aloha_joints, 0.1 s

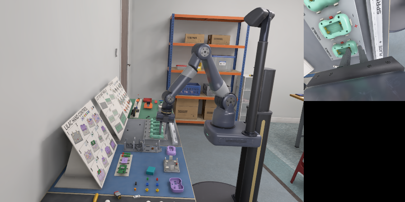R joints -16 39 102 -3 34 108, 460 106 36, 9 0 -100, -100 0 -9, 25. Torso joints 469. Base. Camera 542 1524 582, 0 -97 -24, -100 -1 4
[-0.272, 0.672, 1.782, -0.047, 0.596, 1.879, 0.23, 0.469, 0.000, 0.000, 0.000]

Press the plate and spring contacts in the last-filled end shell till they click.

[-0.274, 0.684, 1.787, -0.048, 0.580, 1.883, 0.23, 0.469, 0.000, 0.000, 0.000]
